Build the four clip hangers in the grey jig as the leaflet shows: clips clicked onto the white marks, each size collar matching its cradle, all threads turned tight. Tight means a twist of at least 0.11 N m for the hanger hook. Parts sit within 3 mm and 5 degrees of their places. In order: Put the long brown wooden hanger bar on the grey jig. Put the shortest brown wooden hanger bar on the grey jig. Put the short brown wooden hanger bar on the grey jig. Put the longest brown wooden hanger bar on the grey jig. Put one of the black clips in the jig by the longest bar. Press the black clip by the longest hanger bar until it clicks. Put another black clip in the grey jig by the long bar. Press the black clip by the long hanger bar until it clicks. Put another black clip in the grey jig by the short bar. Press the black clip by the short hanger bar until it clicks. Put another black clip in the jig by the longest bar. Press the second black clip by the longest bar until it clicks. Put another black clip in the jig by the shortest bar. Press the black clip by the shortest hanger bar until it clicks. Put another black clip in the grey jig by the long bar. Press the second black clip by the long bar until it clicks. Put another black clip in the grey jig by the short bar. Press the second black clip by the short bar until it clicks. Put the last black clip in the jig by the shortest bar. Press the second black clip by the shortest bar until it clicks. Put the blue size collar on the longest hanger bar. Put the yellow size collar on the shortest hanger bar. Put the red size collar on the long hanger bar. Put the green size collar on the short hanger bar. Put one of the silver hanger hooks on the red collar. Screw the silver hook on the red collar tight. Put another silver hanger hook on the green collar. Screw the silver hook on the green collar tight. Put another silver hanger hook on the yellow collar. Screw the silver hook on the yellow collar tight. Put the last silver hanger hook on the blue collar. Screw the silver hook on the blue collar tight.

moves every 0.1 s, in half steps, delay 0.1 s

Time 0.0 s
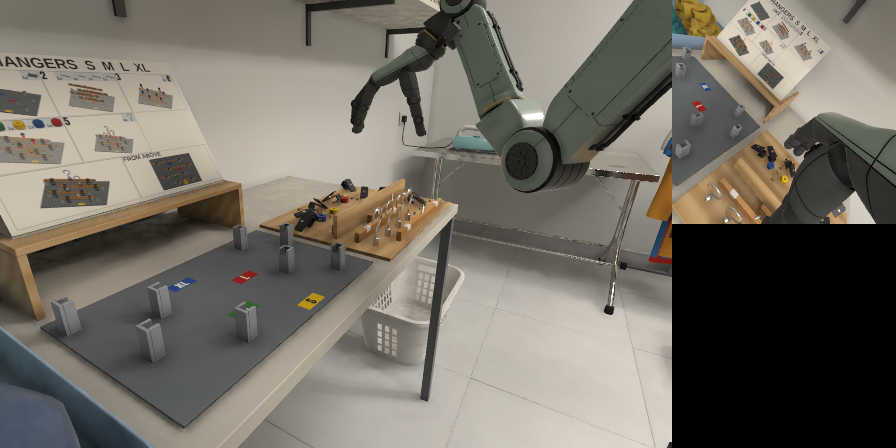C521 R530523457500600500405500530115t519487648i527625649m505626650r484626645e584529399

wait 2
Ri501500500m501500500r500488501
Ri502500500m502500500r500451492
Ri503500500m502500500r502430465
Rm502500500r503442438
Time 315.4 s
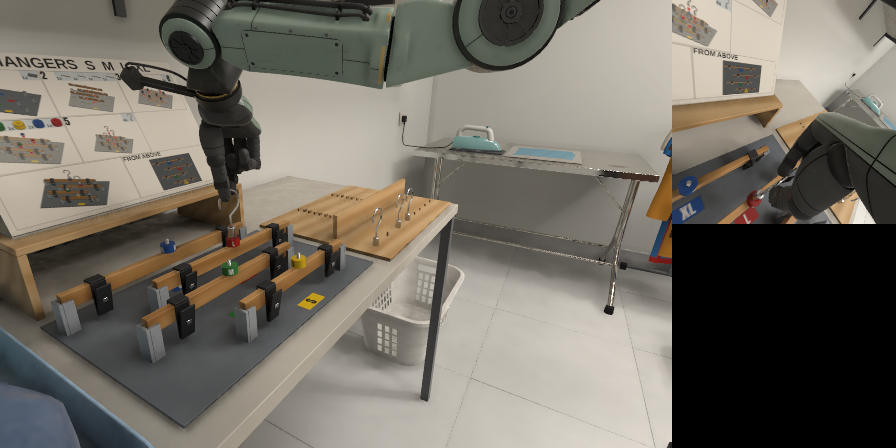C521 R456545408496600500511500599006t519538649i521574650m508552589r487548579e544485364

R506500495505556516500t501501500
R501500498504544508500
R500500500501522503500
hold
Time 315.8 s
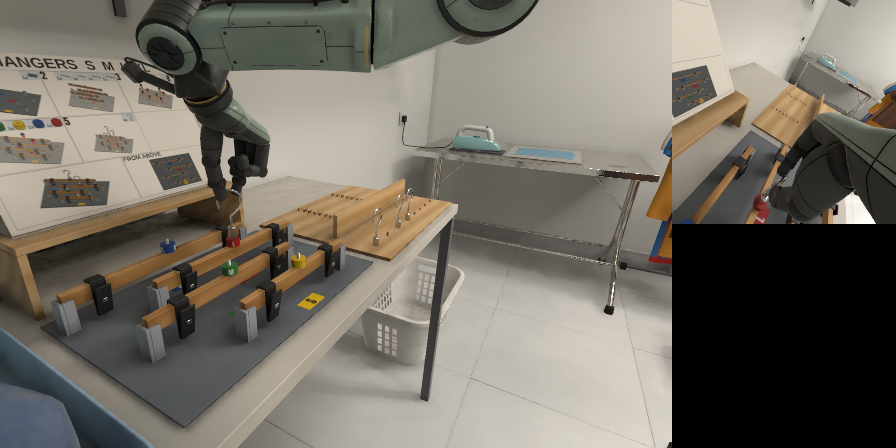C521 R456545408485598509550500587006t519538648i521574651m508552589r487548579e538476363

hold
R502498501
Ri500500499
R497500501501498498500
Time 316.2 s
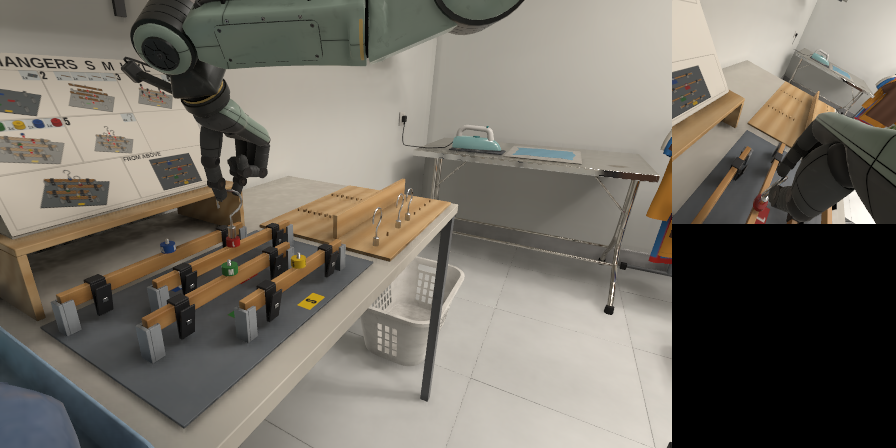C521 R457545408485598509552500586006t520538648i521574651m508552589r487548579e537476363

R497498501499482496500
R497494501497462495500t500501501
R499492504494450486500t500500501
R496488505493442475500t500499500
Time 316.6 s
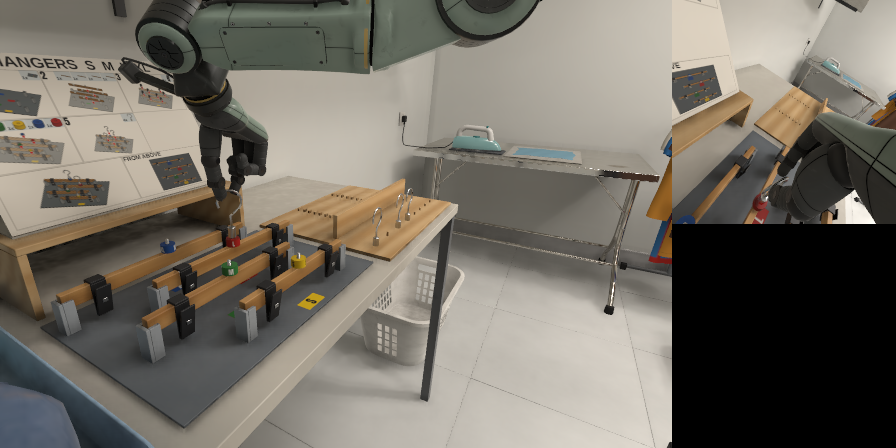C521 R456545408487599506539500592005t520539649i521574650m508552589r487548579e541481363

R493488502495438477500
R496492501499440489500
R500492500501444498500
R503490499500440500500
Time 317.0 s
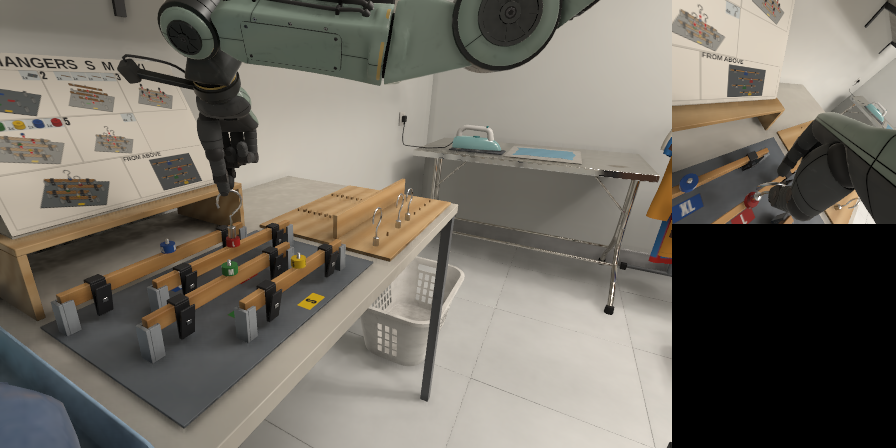C521 R455542408501600500494500600006t520538649i521574650m508552589r487548579e546487364

R502488501500434500500
R501492503500432500500
R499496502497432501500
R500500500497432501500
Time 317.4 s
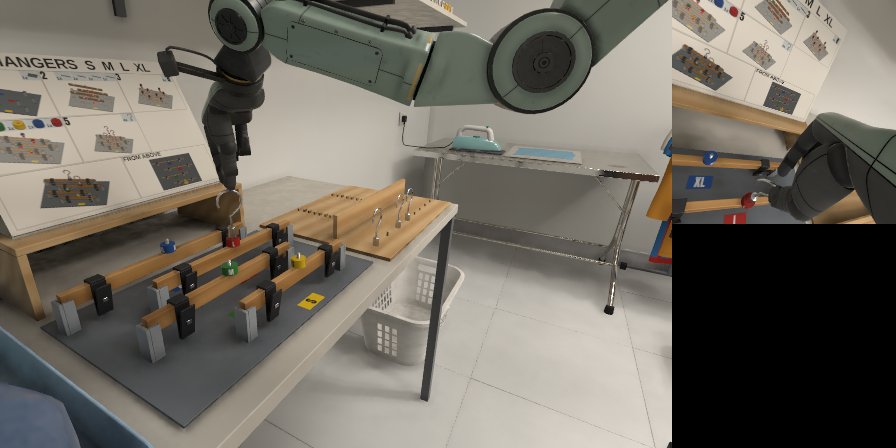C521 R456540408501600501448500585006t520538649i521574650m508552589r487548579e557497366

R500500500499434502500
R500502500499434502500
R500500500497436501500
R500502500496436499500
